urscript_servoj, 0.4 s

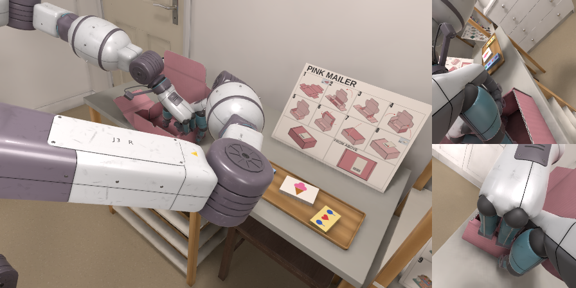R joints 94 38 -75 82 99 -63 -56, 772 -102 27, 2 -4 -100, 0 100 -4, 3, tips 20 46 152, 29 69 153, 5 70 151. L joints 110 30 -101 99 71 -35 -14, 728 -92 55, 29 1 -96, -10 100 -2, 49, tips 23 28 146, 28 -38 103, 8 -44 90. Torso joints 417. Base. Camera 135 -665 641, 64 47 -60, 64 -76 9
servoj([1.6363, 0.6622, -1.3176, 1.4283, 1.7219, -1.1032, -0.9800]) # right
rq_move(248) # right
set_thumb([0.020, 0.046, 0.152]) # right
set_index([0.029, 0.069, 0.153]) # right
set_middle([0.005, 0.070, 0.151]) # right
servoj([1.9175, 0.5171, -1.7636, 1.7255, 1.2438, -0.6142, -0.2380]) # left
rq_move(150) # left
set_thumb([0.023, 0.028, 0.146]) # left
set_index([0.028, -0.038, 0.103]) # left
set_middle([0.008, -0.044, 0.090]) # left
set_torso([0.417])
set_base([0.000, 0.000, 0.0000])

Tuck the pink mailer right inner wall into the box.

servoj([1.6336, 0.6592, -1.3177, 1.4214, 1.7228, -1.1009, -0.9834]) # right
rq_move(255) # right
set_thumb([0.023, 0.067, 0.144]) # right
set_index([0.029, 0.057, 0.148]) # right
set_middle([0.006, 0.058, 0.144]) # right
servoj([1.8870, 0.5094, -1.7715, 1.7009, 1.2233, -0.5968, -0.2469]) # left
rq_move(148) # left
set_index([0.028, -0.039, 0.103]) # left
set_middle([0.008, -0.046, 0.086]) # left
